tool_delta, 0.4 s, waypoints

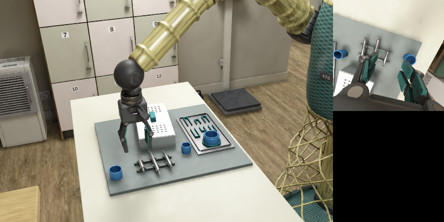R -123 644 970, 1 100 0, -96 1 -27, 63. Base. Camera 763, -2 48 88, 100 4 0

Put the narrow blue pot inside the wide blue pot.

R514577528499500500501 B500500500
